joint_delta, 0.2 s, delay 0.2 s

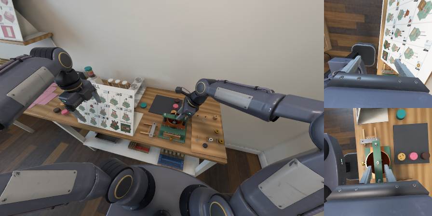R joints -13 26 19 100 -8 55 -55, 414 14 179, 0 38 -93, 100 -1 0, 36. L joints -13 -16 -26 98 -26 92 76, 271 408 281, -1 -1 -100, 100 0 -1, 100. Torso joints 497. Base. Camera 47 20 657, 63 16 -76, 24 -97 0

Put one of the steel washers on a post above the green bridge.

R507485507420501613465492
